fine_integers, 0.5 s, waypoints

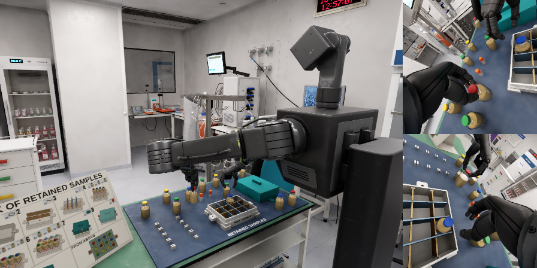R 481 13 1018, 0 -1 -100, 70 71 -1, 30, tips 12 17 105, 20 60 105, 5 60 105, -8 34 54, -18 33 48. L 535 184 1030, 0 0 -100, -71 70 0, 18, tips 12 -23 104, 20 -54 105, 5 -53 105, -9 -33 52, -18 -33 47. Base. Camera -328 695 1515, 82 -53 -22, -54 -84 1
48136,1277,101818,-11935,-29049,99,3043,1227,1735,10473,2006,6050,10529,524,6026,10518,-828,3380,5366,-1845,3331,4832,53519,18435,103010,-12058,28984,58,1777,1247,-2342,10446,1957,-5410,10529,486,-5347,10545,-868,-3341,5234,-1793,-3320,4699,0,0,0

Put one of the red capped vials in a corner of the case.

56863,-4425,101385,-12046,-29004,-5,2921,1230,1865,10473,2007,5968,10510,521,6049,10515,-830,3432,5516,-1842,3331,4910,46041,12154,105801,-12057,29021,92,287,1275,-2761,10392,1928,-5230,10481,481,-5057,10429,-886,-3358,5230,-1759,-3314,4676,-3,5,2
